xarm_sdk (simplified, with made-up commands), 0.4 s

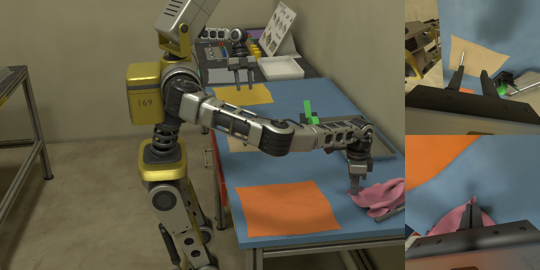R 556 -296 894, 0 0 -100, 28 96 0, 2. L 308 283 1044, 3 -42 -91, 100 9 0, 38. Base. Camera 41 -1479 1713, 4 90 -44, 100 -8 -6
right.set_servo_cartesian([556.3, -295.7, 893.7, 179.9, 0.2, 163.6])
right.set_gripper_position(19)
left.set_servo_cartesian([308.0, 282.6, 1044.3, -179.8, 25.0, 95.0])
left.set_gripper_position(297)
base.move(0.0, 0.0, 0.0)

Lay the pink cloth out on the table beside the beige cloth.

right.set_servo_cartesian([558.4, -298.2, 902.6, 179.9, 0.1, 163.9])
right.set_gripper_position(3)
left.set_servo_cartesian([310.0, 280.0, 1044.7, -179.8, 25.9, 94.5])
left.set_gripper_position(321)
base.move(-0.1, -0.1, 0.0)
